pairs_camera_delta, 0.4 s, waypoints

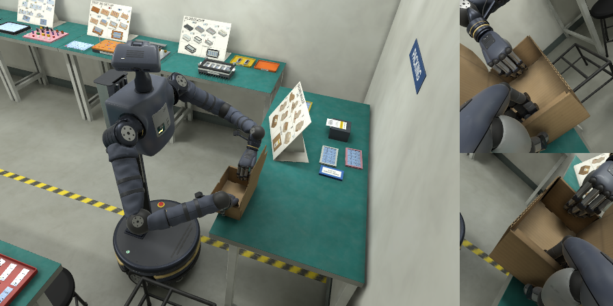R -23 264 1452, -3 76 65, 30 -61 73, 5, tips 17 36 124, 21 55 125, 4 56 124, -12 55 121, -27 54 109. L 61 109 1596, -8 81 58, 41 -50 76, 17, tips 16 -35 123, 20 -66 125, 4 -67 124, -12 -67 121, -28 -67 109. Base. Camera 1956, 5 -76 -65

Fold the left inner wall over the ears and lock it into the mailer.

R: position x=-3 y=+10 z=+6 rotation rx=-0.3 ry=-0.6 rz=+0.3 grip=-5 thumb thumb_x=+0 thumb_y=+10 thumb_z=-3 index index_x=+0 index_y=-5 index_z=-1 middle middle_x=+0 middle_y=-1 middle_z=+0 ring ring_x=+0 ring_y=+0 ring_z=+0 little little_x=+0 little_y=+0 little_z=+0 | L: position x=+3 y=-2 z=+0 rotation rx=-4.8 ry=-0.9 rz=+2.9 grip=-17 thumb thumb_x=+2 thumb_y=-22 thumb_z=-8 index index_x=+0 index_y=+15 index_z=-4 middle middle_x=+0 middle_y=+7 middle_z=-2 ring ring_x=+0 ring_y=+3 ring_z=-1 little little_x=+0 little_y=+2 little_z=+0 | base forward=+0 left=+0 turn_left=+0.0
